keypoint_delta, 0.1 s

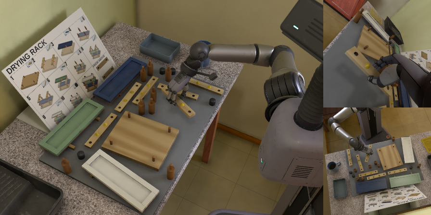R 73 966 880, 1 100 0, -80 1 -60, 22, tips 13 22 104, 20 56 105, 5 56 105, -8 35 48. Base. Camera 1055, 1 75 66, 100 -1 0

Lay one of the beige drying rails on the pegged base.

R483496472488500484506499511t502522492i499489497m500489496r500500500 B500500500
